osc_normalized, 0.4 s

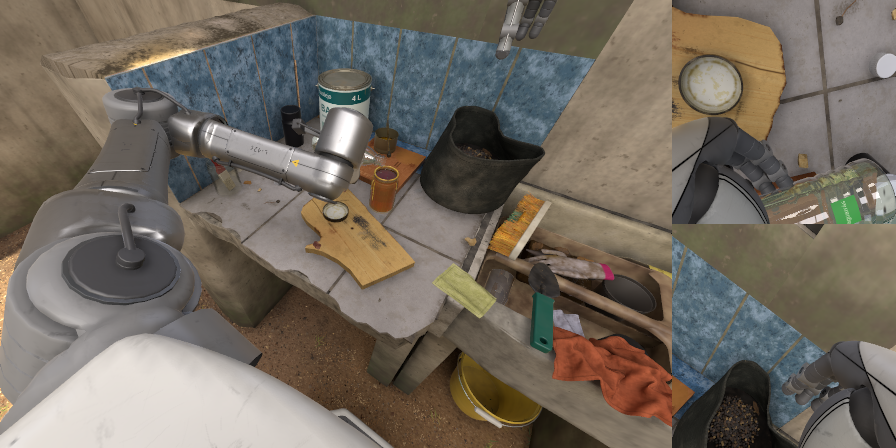R 659 108 384, 0 0 -100, 100 0 0, 104, tips 9 -10 133, 25 112 135, 7 113 135, -11 113 131. L 602 356 129, 88 44 -17, 17 4 98, 48, tips 13 -19 134, 24 -84 136, 6 -84 135, -11 -83 132. Camera 121 48 495, 55 38 -74, 57 -82 0

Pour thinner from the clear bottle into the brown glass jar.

[0.000, 0.000, 0.000, 0.000, 0.000, 0.000, -1.00, 0.000, 0.000, 0.000, 0.000, 0.000, 0.000, 0.000, 0.000, 0.000, 0.000, 0.000, 0.000, 0.003, 0.003, -0.004, 0.000, 0.000, 0.000, 0.34, 0.000, 0.000, 0.000, 0.000, 0.000, 0.000, 0.000, 0.000, 0.000, 0.000, 0.000, 0.000]
